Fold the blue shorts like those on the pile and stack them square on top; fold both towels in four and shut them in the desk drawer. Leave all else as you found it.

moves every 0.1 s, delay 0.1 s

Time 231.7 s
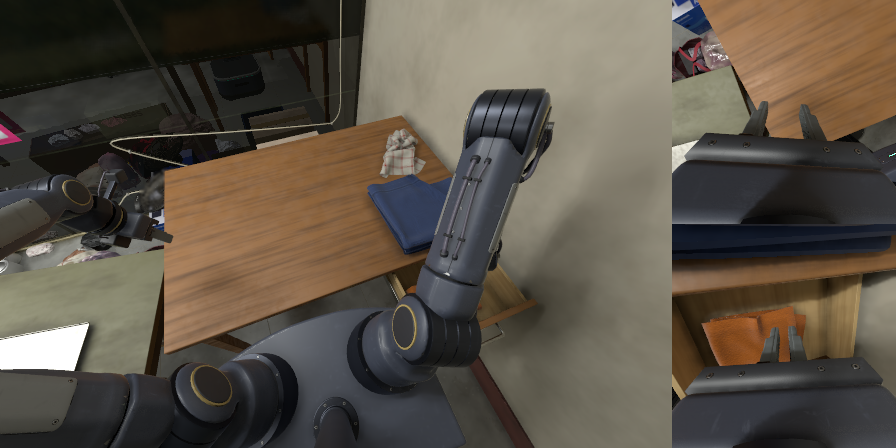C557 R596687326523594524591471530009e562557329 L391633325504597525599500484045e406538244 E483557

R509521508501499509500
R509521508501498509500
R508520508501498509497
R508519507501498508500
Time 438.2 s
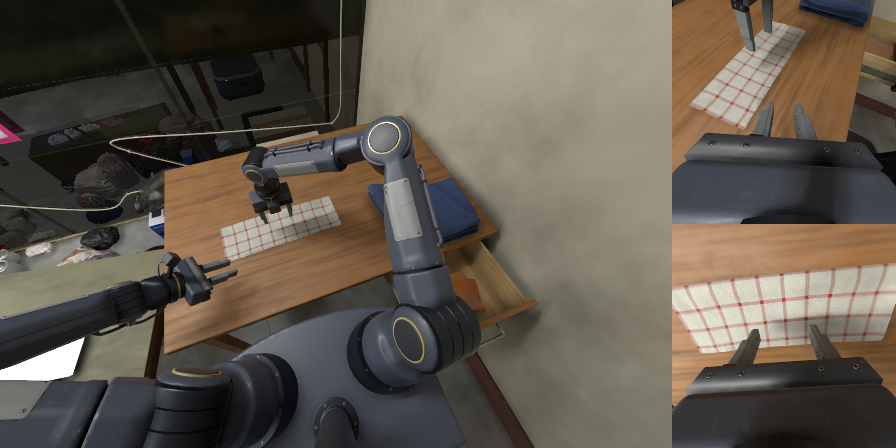C557 R454666362499600501593500536070e526581345 L429660317561556556568500427028e377564239 E483557

hold
hold
hold
R502499500
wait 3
R501502500
R501505500
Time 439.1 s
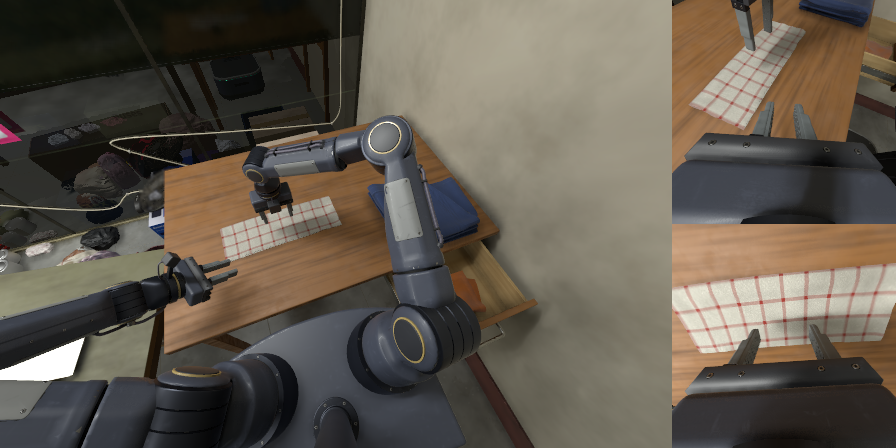C557 R454666362499600501593500536070e527580346 L429660317561556556568500427028e377564239 E483557

R501508501500501500500
R501511501
R501513501499500500500
R501514502
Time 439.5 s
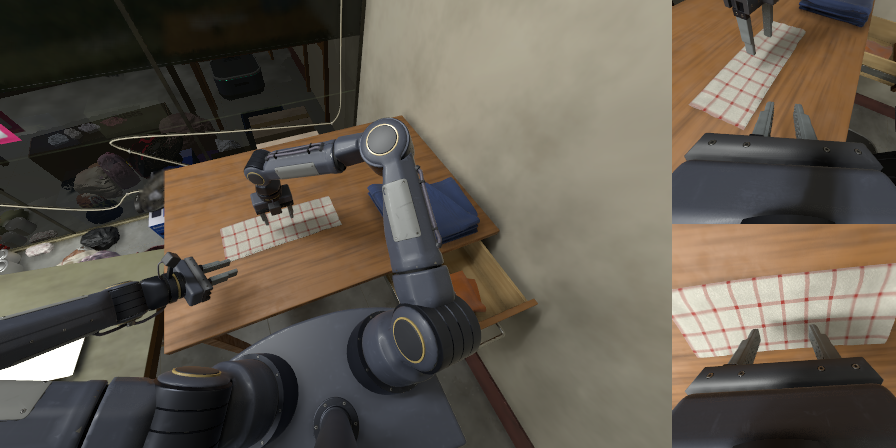C557 R454669362500600501593500536070e526582346 L429660317561556556568500427028e377564239 E483557

R501513501
R501512500500500500500e498510503
R501511500e499510503
R501509500e499507502
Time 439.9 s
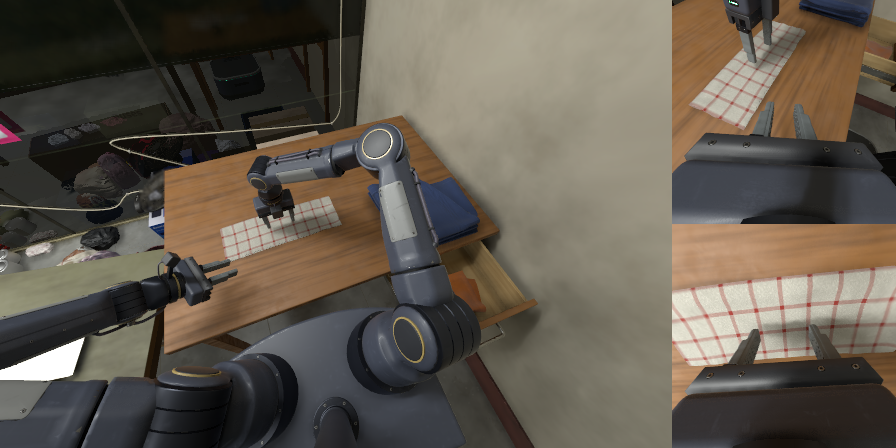C557 R454675363500600500593500536070e525586347 L429660317561556556568500427028e377564239 E483557

R501507500e498507502
R501508499e498505501
R501506499e498505501
R501503499
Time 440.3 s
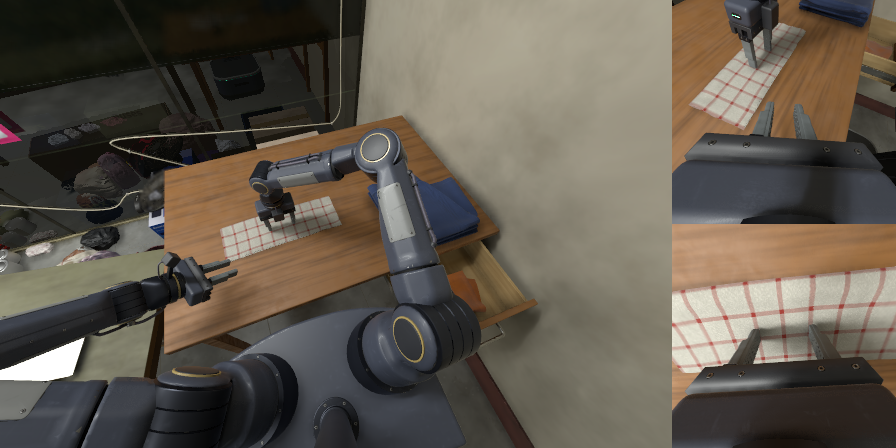C557 R454680363500600500593500536070e524589348 L429660317561556556568500427028e377564239 E483557

hold
hold
R501501499500500500497
hold
hold
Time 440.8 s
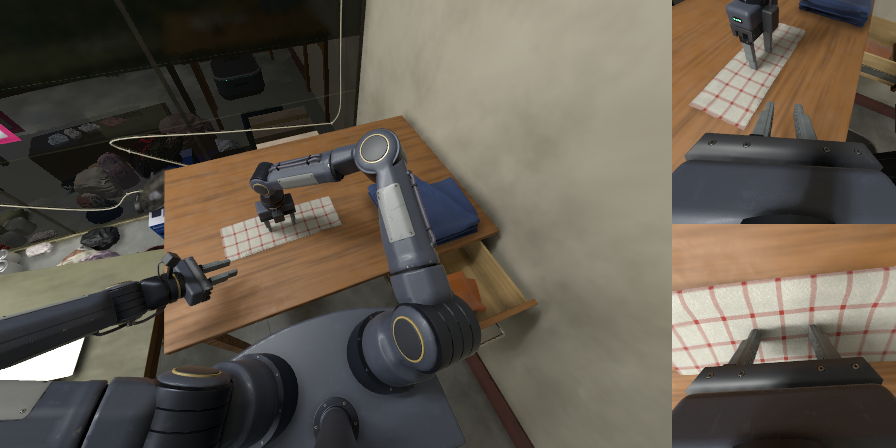C557 R454680363500600500593500536070e524589348 L429660317561556556568500427028e377564239 E483557

hold
R501501500500500500494
hold
hold
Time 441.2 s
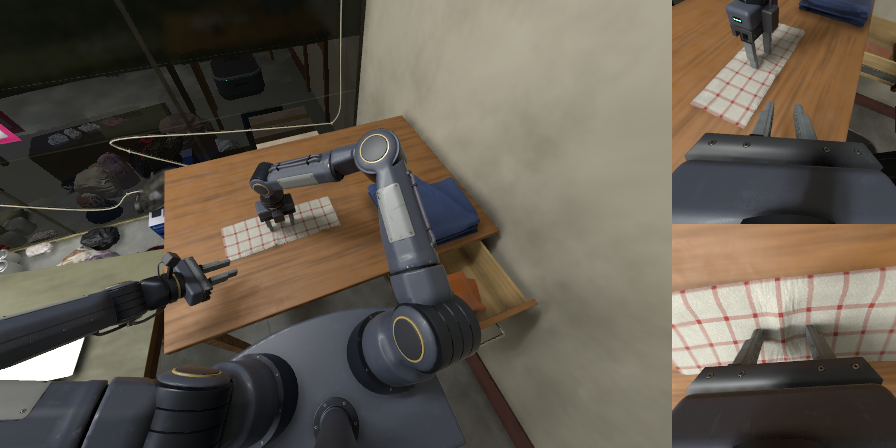C557 R454680363500600500593500536062e524589348 L429660317561556556568500427028e377564239 E483557

hold
R501501499500500500492
hold
R501501499500500500503
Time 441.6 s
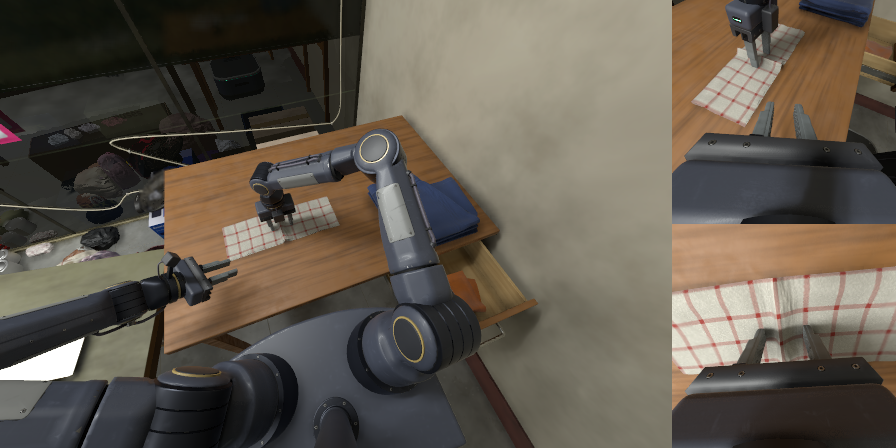C557 R454680363500600500593500536054e524589348 L429660317561556556568500427028e377564239 E483557

hold
R501501499500500500492
hold
R501501499500500500490
R501501499500500500490
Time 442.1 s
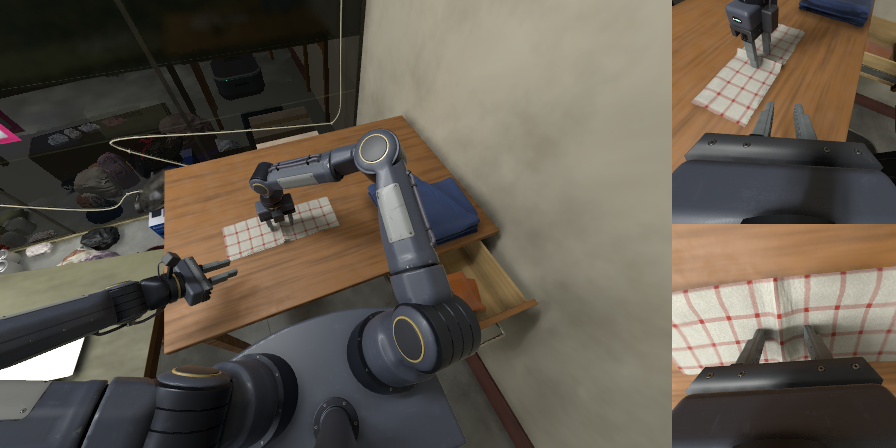C557 R454680363500600500593500536050e524589348 L429659317561556556568500427028e377564239 E483557

R501501499500500500503
hold
R502501499500500500490
R502501499500500500490
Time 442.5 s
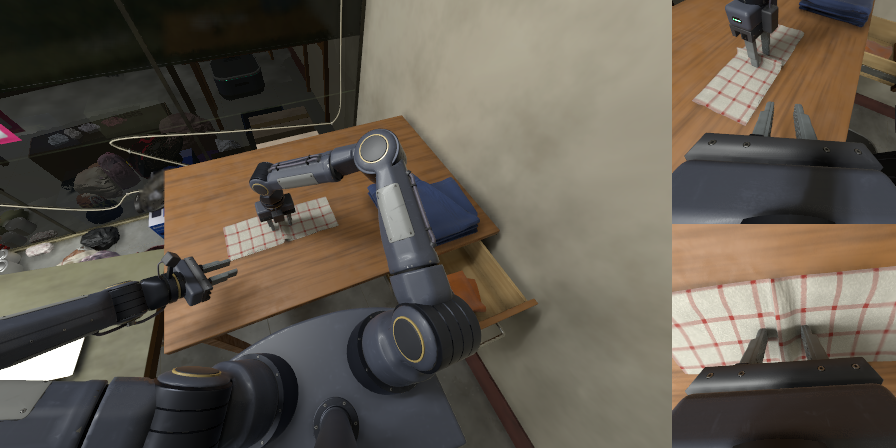C557 R454680363500600500593500536049e524589348 L429659317561556556568500427028e377564239 E483557

R501501499500500500490
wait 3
R501501499500500500493
hold
hold
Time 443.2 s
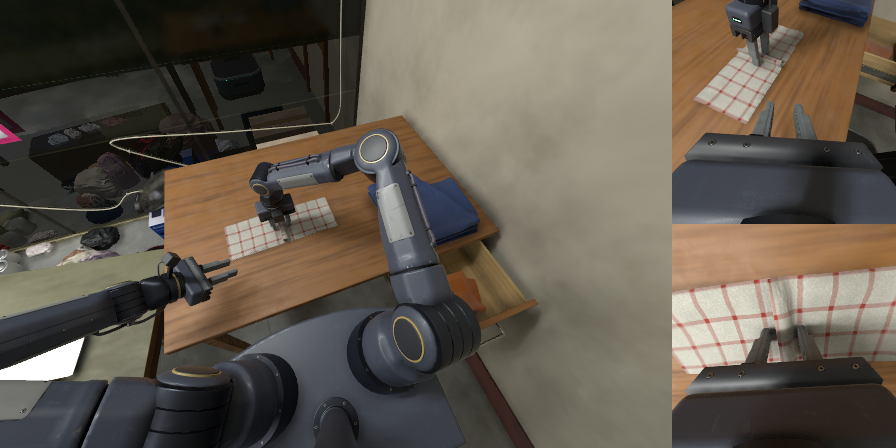C557 R454680363500600500593500536039e524589348 L429659317561556556568500427028e377564239 E483557

R501501499500500500504
hold
hold
R501501499500499500495
hold
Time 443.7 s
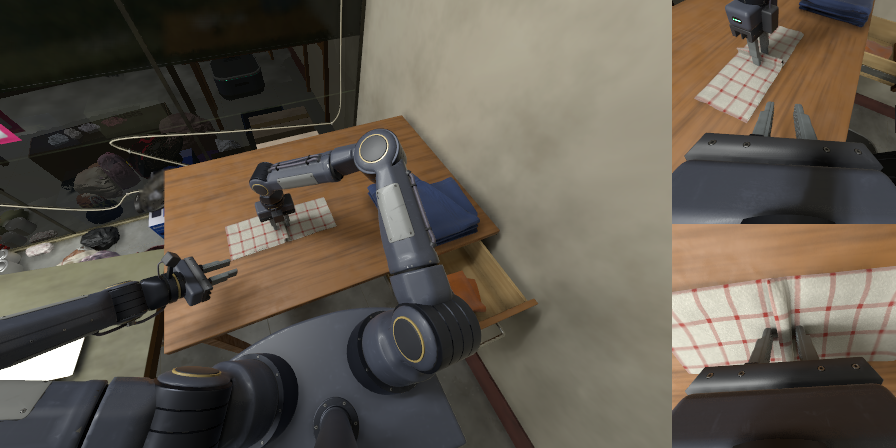C557 R454680363500600500593500536033e524589348 L429659317561556556568500427028e377564239 E483557

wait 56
R502501500500500500503
hold
R501501499500500500509
hold
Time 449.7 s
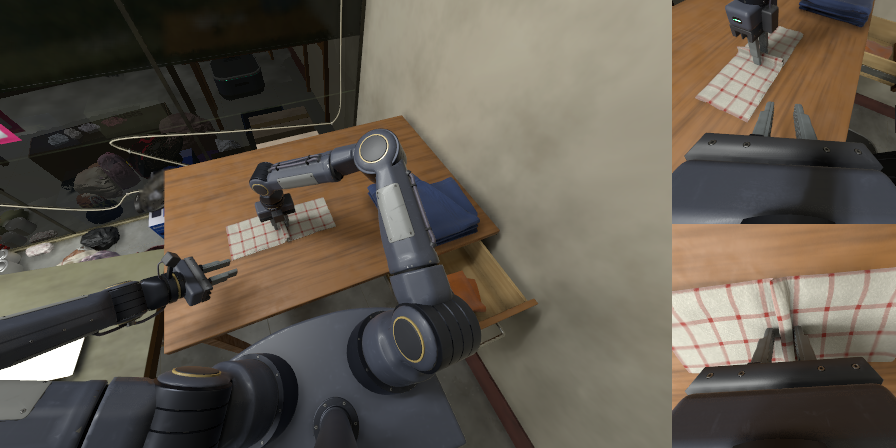C557 R454680363500600500593500536029e524589348 L429659317561556556568500427028e377564239 E483557

hold
hold
hold
hold
R502501500500500500510
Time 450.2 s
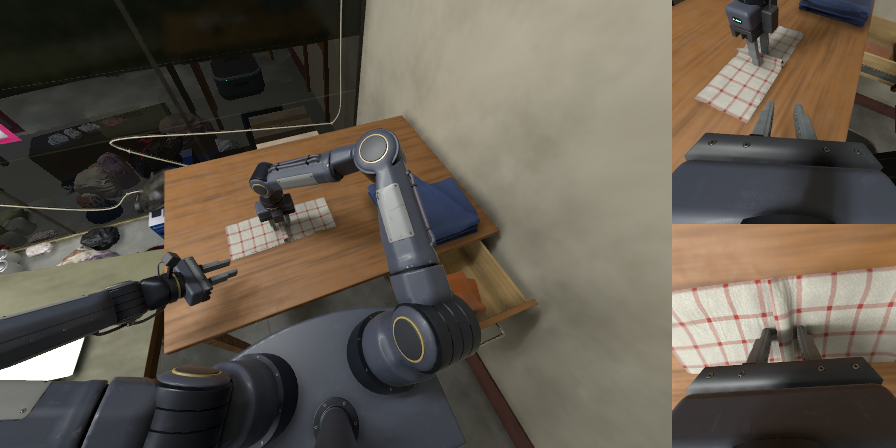C557 R454680363500600500593500536037e524589348 L429659317561556556568500427028e377564239 E483557

hold
hold
R501501499
hold
hold
R501501499500500500509
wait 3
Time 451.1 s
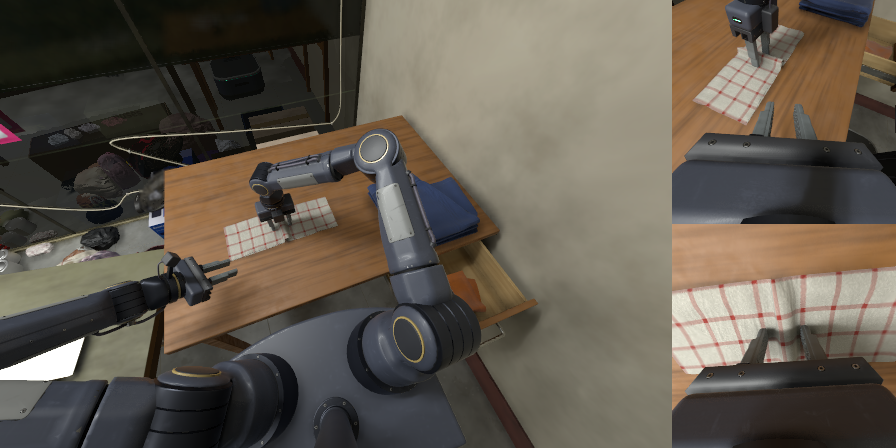C557 R454680363500600500593500536047e524589348 L429659317561556556568500427028e377564239 E483557

hold
hold
R502501499500500500507
hold
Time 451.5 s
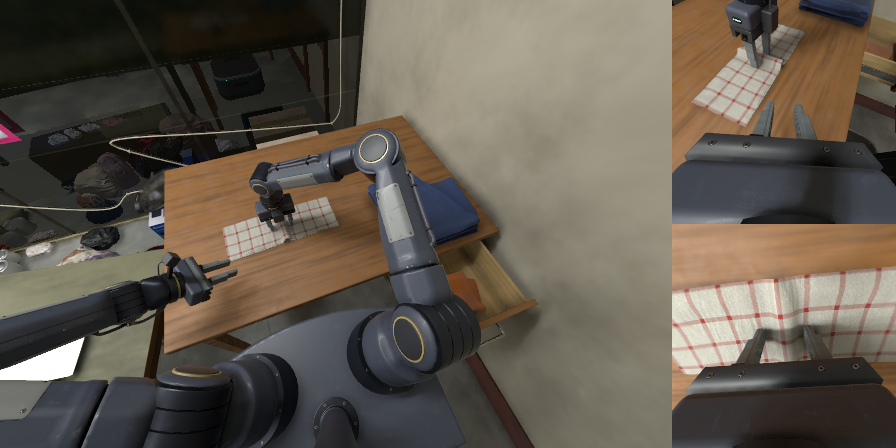C557 R454680363500600500593500536056e524589348 L429659317561556556568500427028e377564239 E483557

hold
hold
R501501499500500500503
hold
hold
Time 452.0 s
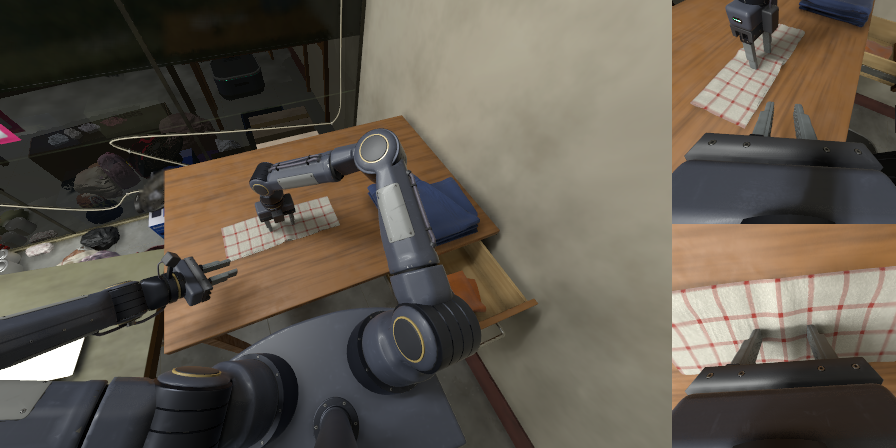C557 R454680363500600500593500536066e524589348 L429659317561556556568500427028e377564239 E483557

hold
R501499499
R501497499
R501494499
R500491499
R500491499500500500494
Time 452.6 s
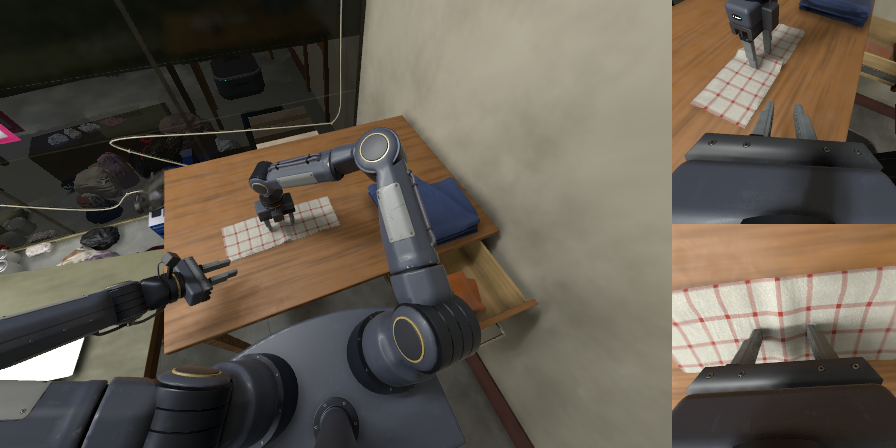C557 R454679363500600500593500536066e524589348 L429659317561556556568500427028e377564239 E483557

R500494500
R501496500500500500483
R501497499
R500498499
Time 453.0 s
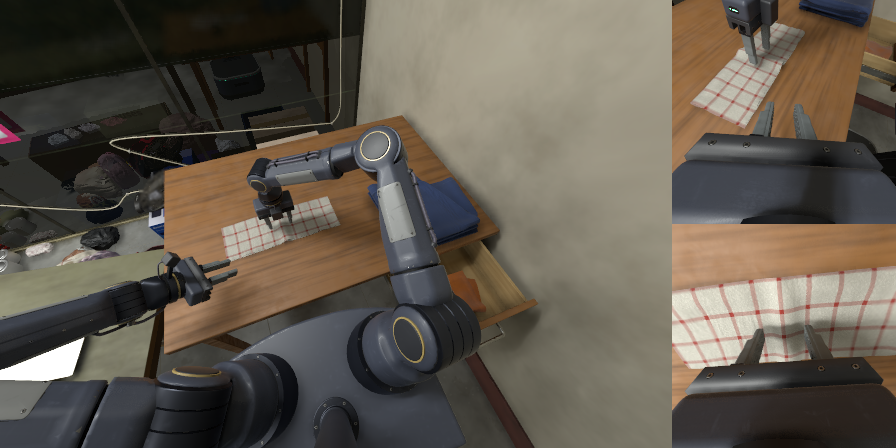C557 R453676363500600500593500536051e524587347 L429659317561556556568500427028e377564239 E483557

hold
hold
R502499499500500500494
hold
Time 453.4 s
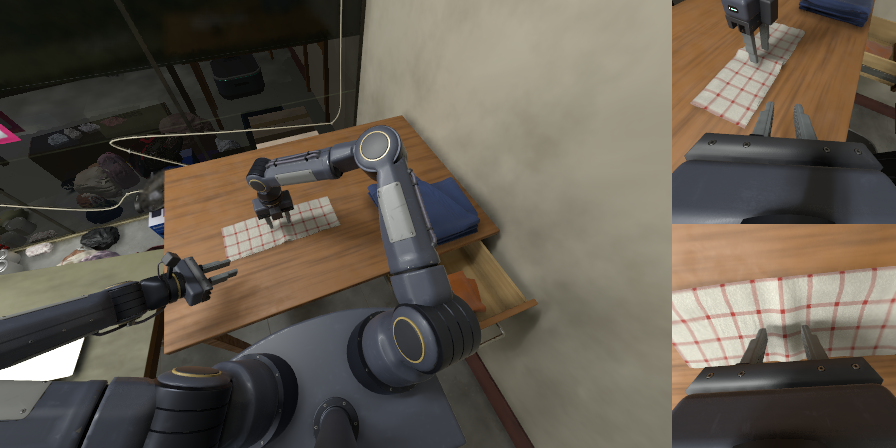C557 R453676363500600500593500536043e524587347 L429659317561556556568500427028e377564239 E483557

R501499500
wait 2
R501499499
hold
R501499499500500500497
R500500499
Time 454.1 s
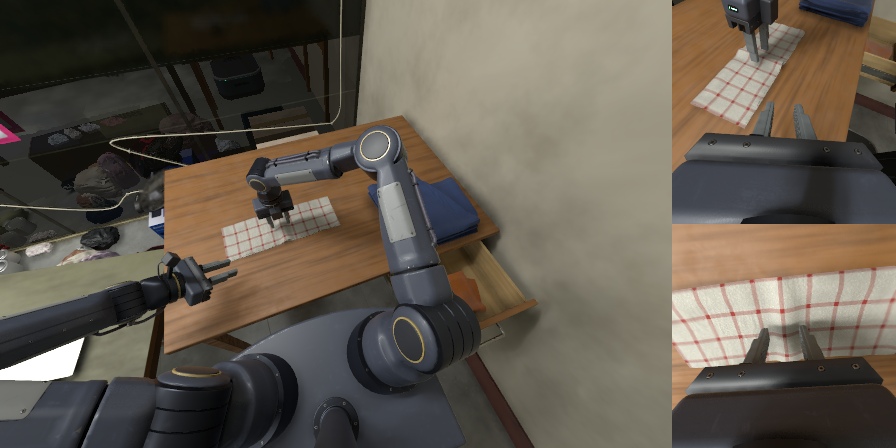C557 R453676363500600500593500536043e524587347 L429659317561556556568500427028e377564239 E483557

R500501499
R500502499
R500503499
R500504499
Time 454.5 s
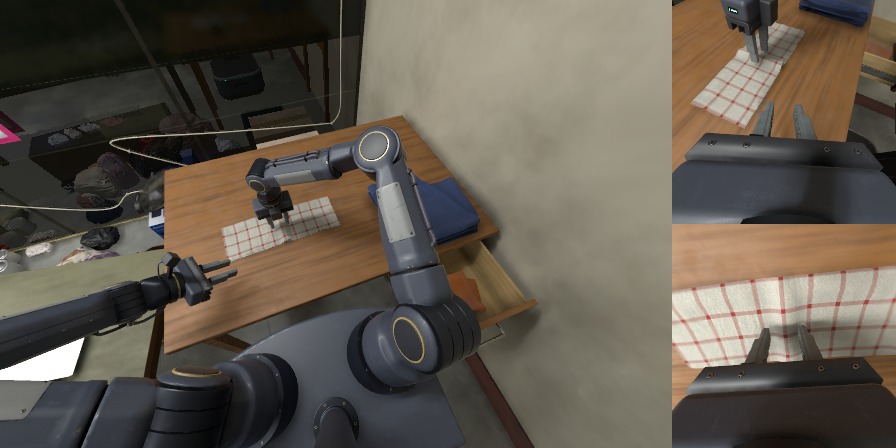C557 R453677363500600500593500536040e523587347 L429659317561556556568500427028e377564239 E483557

R501505499
R501506500
R502505500
R502504500
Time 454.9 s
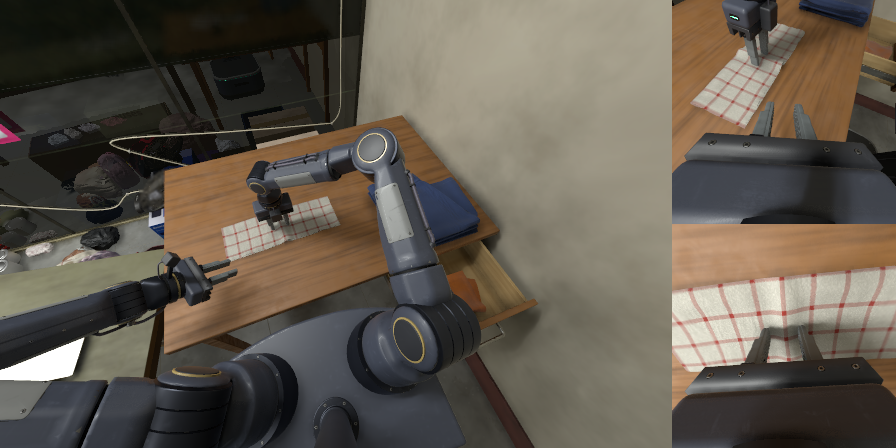C557 R453679362500600500593500536040e523589347 L429659317561556556568500427028e377564239 E483557

R501503499
hold
R501501499500500500494
hold
hold
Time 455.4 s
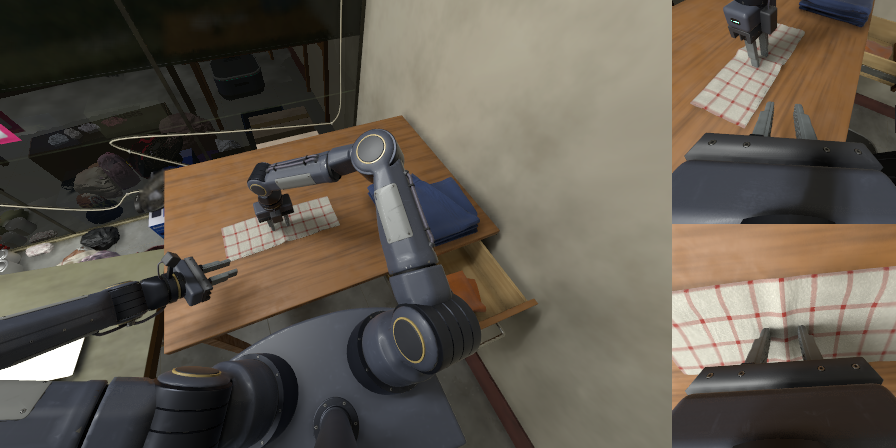C557 R453680363500600500593500536040e522589348 L429660317561556556568500427028e377564239 E483557

hold
hold
hold
R501501499500500500494
hold
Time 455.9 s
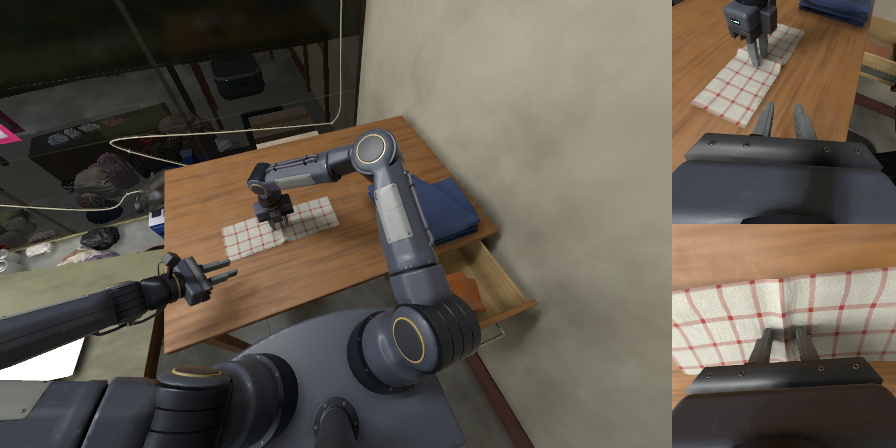C557 R453680363500600500593500536034e522589348 L429660317561556556568500427028e377564239 E483557

R502501500500500500493
hold
hold
R501501499500500500495
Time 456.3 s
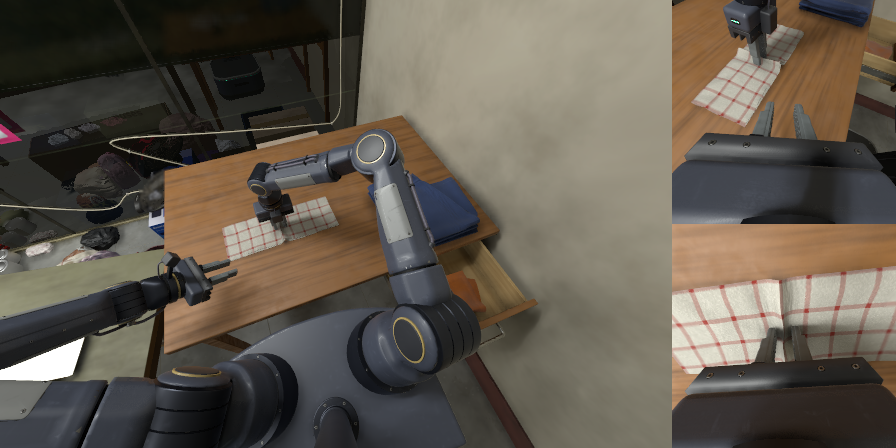C557 R453680363500600500593500536022e523589348 L429659317561556556568500427028e377564239 E483557

hold
R501501499500500500497
hold
hold
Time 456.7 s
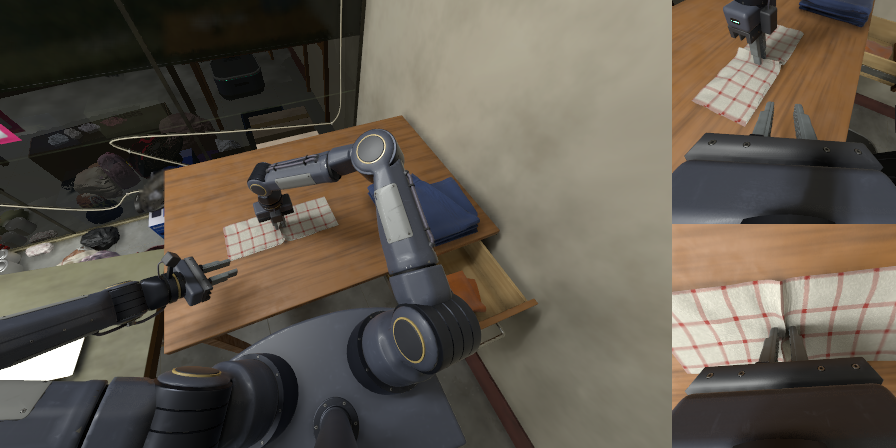C557 R453680363500600500593500536015e522589348 L429659317561556556568500427028e377564239 E483557

hold
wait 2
R502501499500500500497
R502501499500500500496
R502501500500500500508
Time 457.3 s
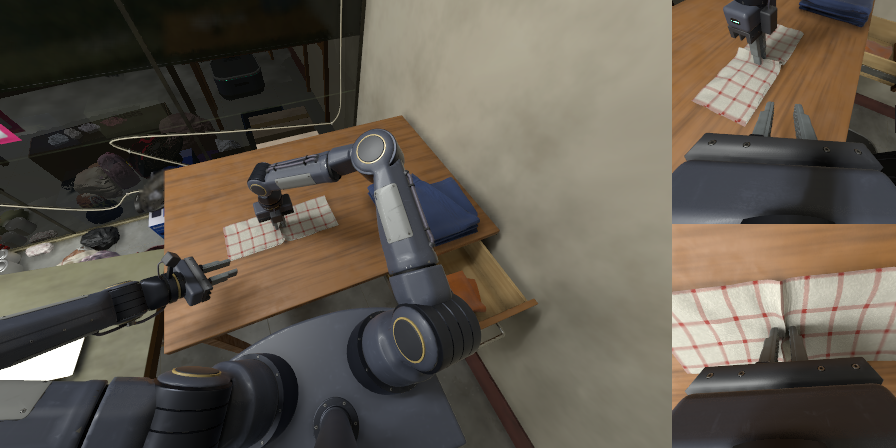C557 R453680363500600500593500536015e522589348 L429659317561556556568500427028e377564239 E483557

hold
hold
R501501499500500500496
hold
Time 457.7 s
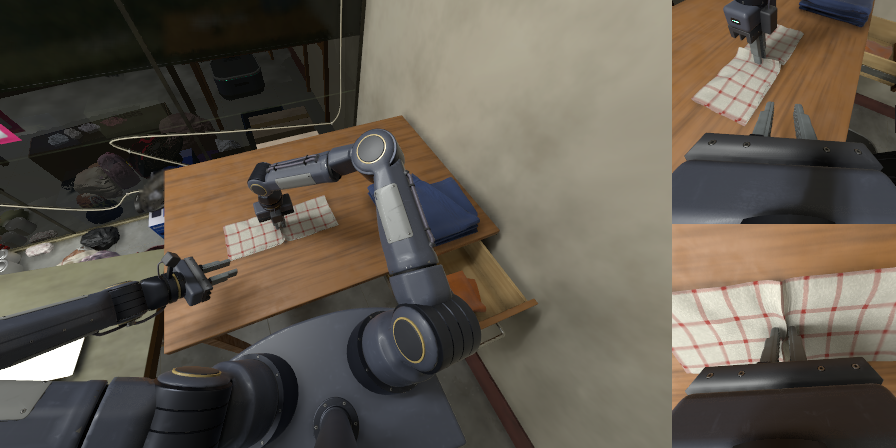C557 R453680363500600500593500536012e523589348 L429659317561556556568500427028e377564239 E483557

R501501499500500500496
hold
R502501499500500500497
hold
hold
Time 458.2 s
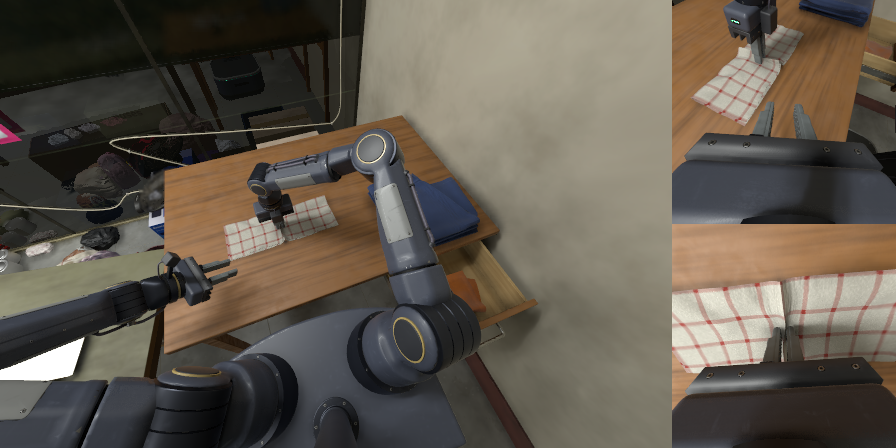C557 R453680363500600500593500536007e523589348 L429659317561556556568500427028e377564239 E483557

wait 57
R501500499
R501498499
R501496500
R501493500
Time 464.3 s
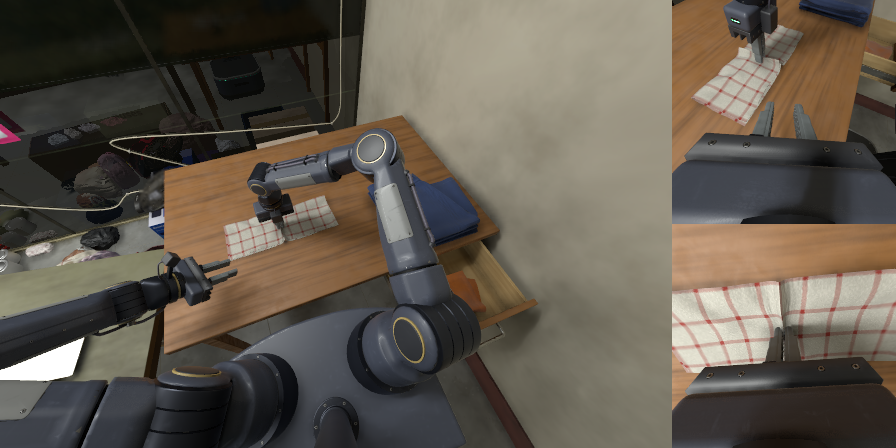C557 R453680362500600500593500536003e523589347 L429659317561556556568500427028e377564239 E483557

R501492499
R501492499
R501494499
R501496499
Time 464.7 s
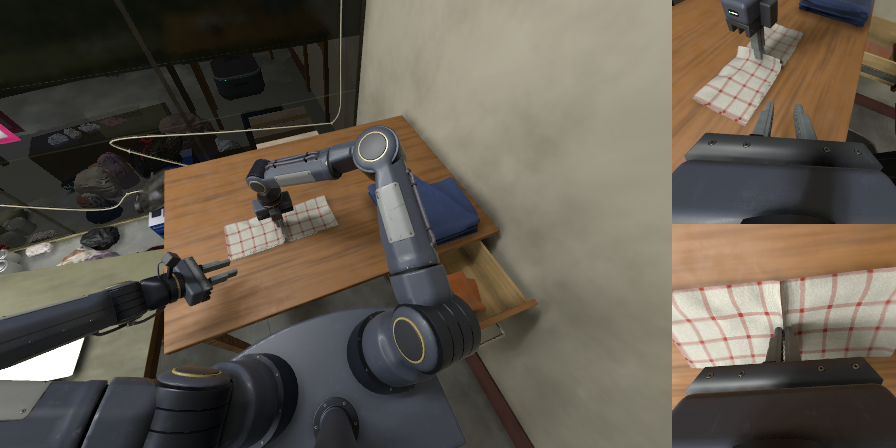C557 R453677363500600500593500536002e523587347 L429659317561556556568500427028e377564239 E483557

hold
hold
R501499500
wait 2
R501501499
R501504499
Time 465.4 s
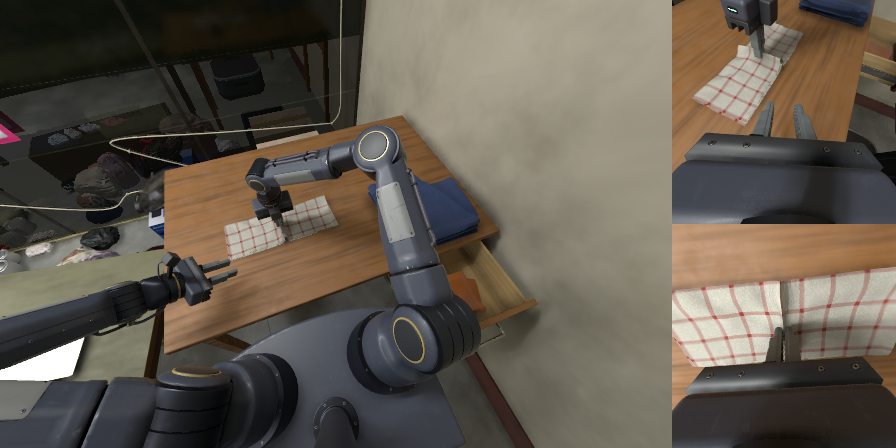C557 R453676363500600500593500536002e523587347 L429659317561556556568500427028e377564239 E483557

R501507499e500509503
R501508500e500509503
R501507500
R501504500500500500504
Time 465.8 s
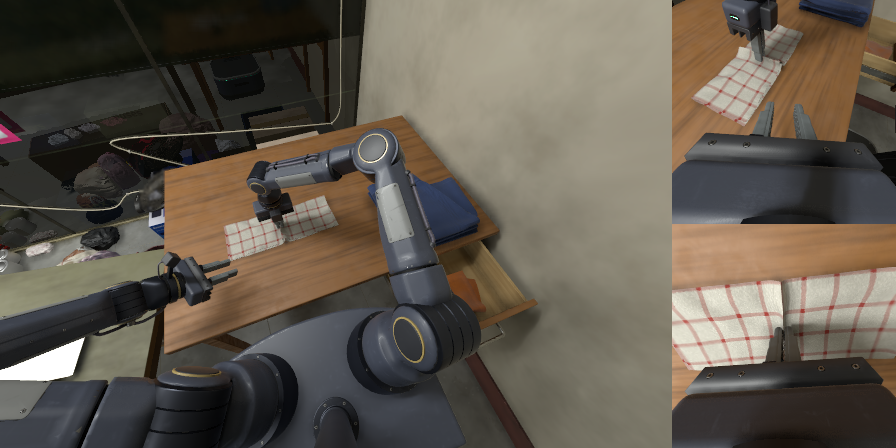C557 R453679362500600500593500536002e523589348 L429660317561556556568500427028e377564239 E483557

R501502499
R501501499500500500507
hold
hold
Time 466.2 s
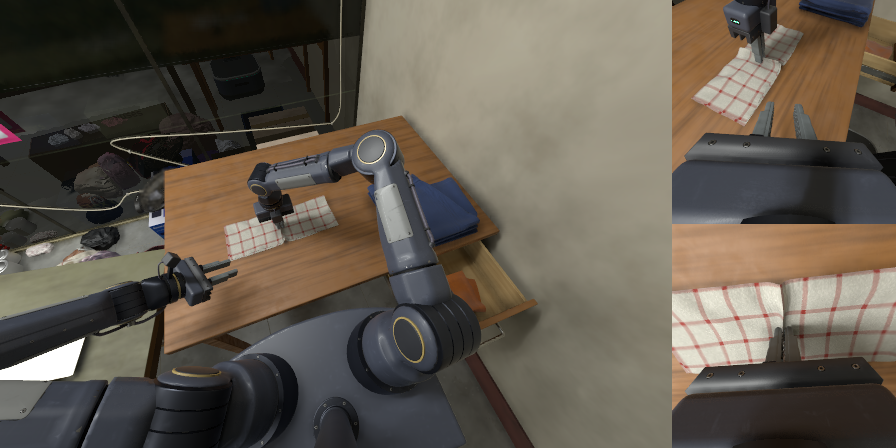C557 R453681363500600500593500536005e523590348 L429660317561556557568500427028e377564239 E483557

R501500499500500500497
hold
hold
R501500499500500500509
hold
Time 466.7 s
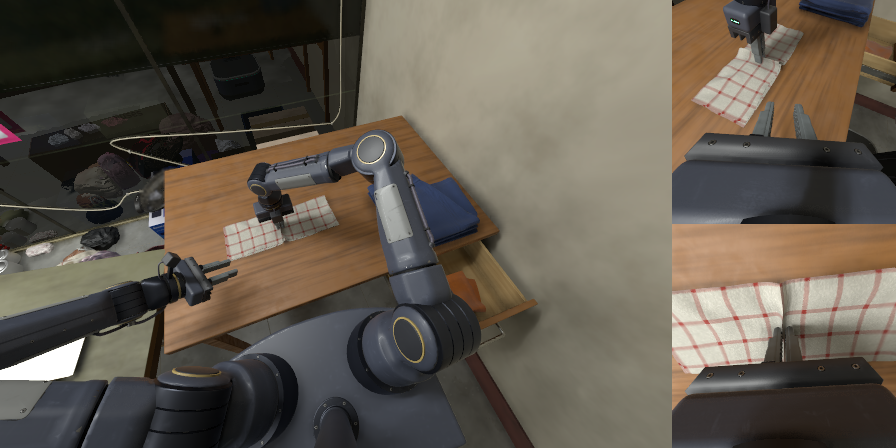C557 R453680363500600500593500536003e523590348 L429660317561556556568500427028e377564239 E483557

hold
hold
R501501499500500501508
hold
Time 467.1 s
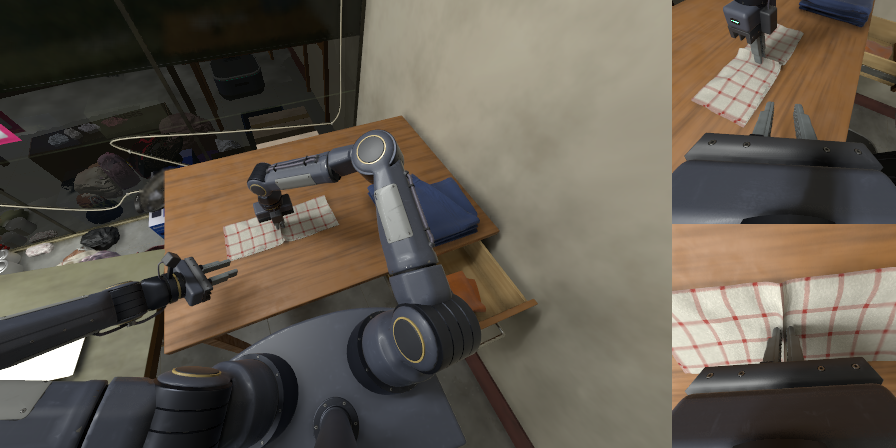C557 R453680363500600500593500536007e523590348 L429660317561556556568500427028e377564239 E483557

R502500500500500500509
hold
R501500499500500500508
hold
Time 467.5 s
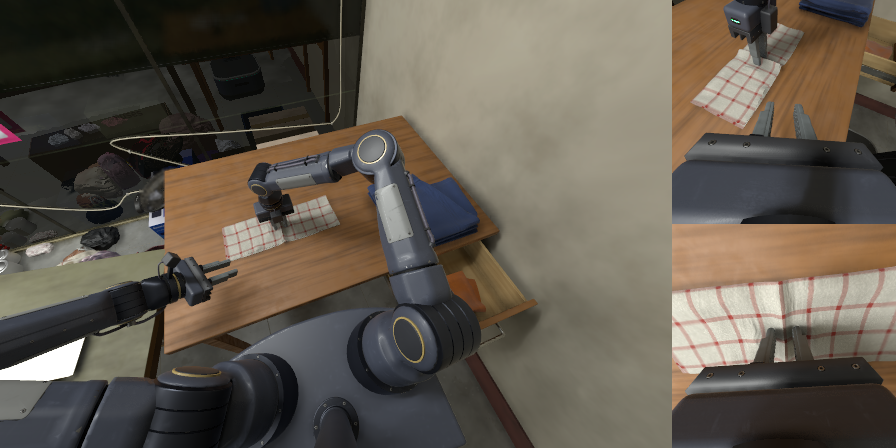C557 R453680363500600500593500536024e523590348 L429660317561556556568500427028e377564239 E483557

R501500499500500500506
hold
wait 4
R501500500500500500503
R501497500
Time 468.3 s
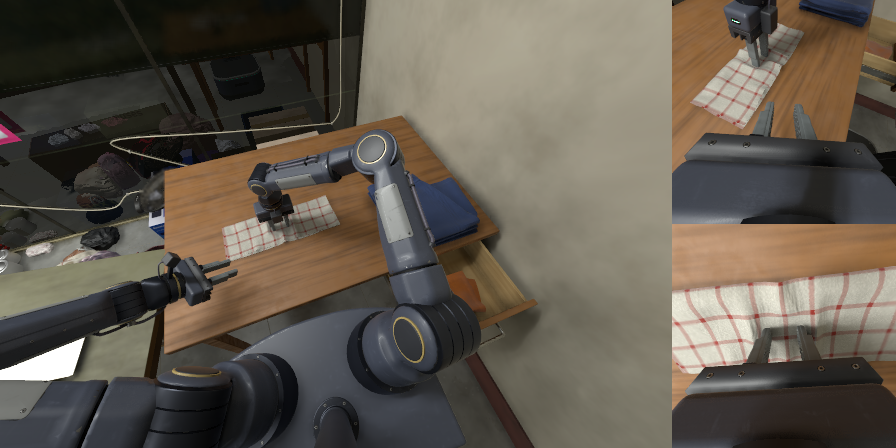C557 R453680362500600500593500536037e523590348 L429660317561556556568500427028e377564239 E483557

R501494499
R501492499
R501491500500500500509
R501493500
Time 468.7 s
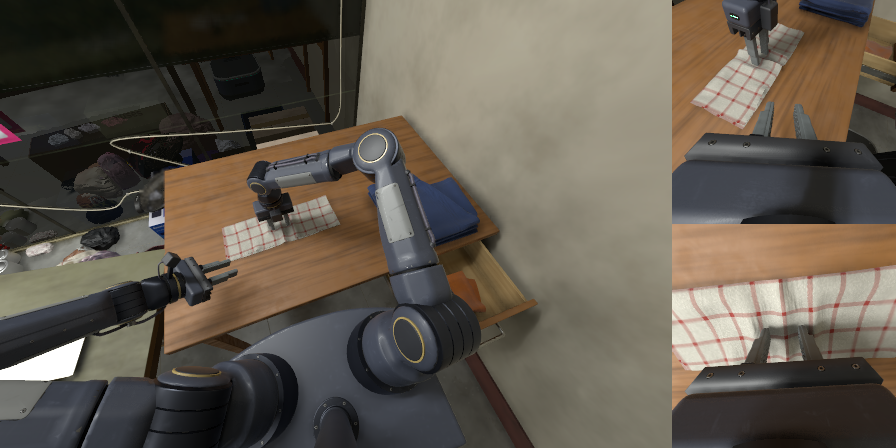C557 R453678362500600500593500536047e523589348 L429660317561556556568500427028e377564239 E483557

R500495500500500501516
hold
R501498499500500500511
hold
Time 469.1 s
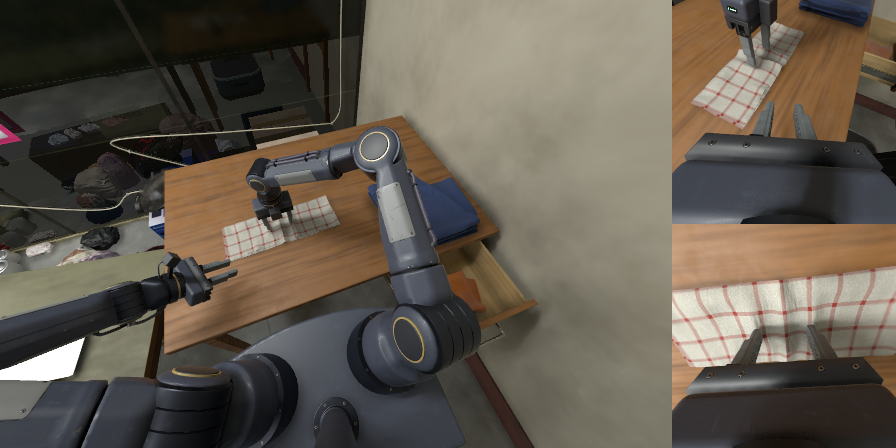C557 R453677363500600500593500536072e524588347 L429660317561556556568500427028e377564239 E483557

R501498500
hold
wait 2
R502500499500500500497
R502501499500500500493
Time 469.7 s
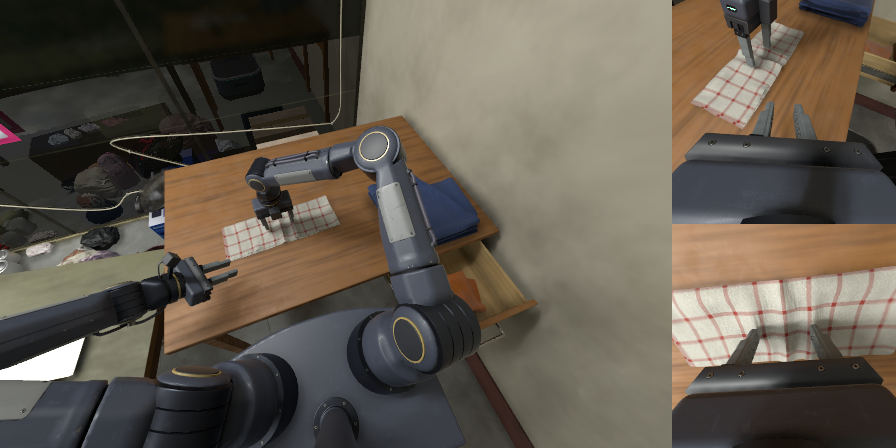C557 R453676363500600500593500536074e523587347 L429660317561556556568500427028e377564239 E483557

R502502500
R502503500
R501503500
R501504499
